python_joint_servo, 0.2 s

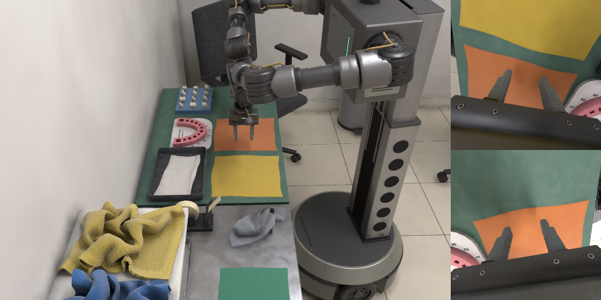R joints 84 34 -114 115 -67 -16 87, 422 -237 59, 0 0 -100, -99 15 0, 51. L joints 81 -8 -107 80 -72 -6 -100, 456 -45 61, 0 0 -100, 99 -15 0, 50. Torso joints 761. Base. Camera 673 1298 1096, -8 -77 -63, -99 14 -5
right.servo_j([1.460, 0.598, -1.984, 2.009, -1.169, -0.282, 1.522])
right.gripper.move(0.051)
left.servo_j([1.413, -0.142, -1.876, 1.393, -1.262, -0.103, -1.748])
left.gripper.move(0.050)
torso.move(0.761)
base.move(0.000, 0.000, 0.000)

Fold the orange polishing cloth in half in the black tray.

left.servo_j([1.411, -0.145, -1.875, 1.399, -1.264, -0.106, -1.740])
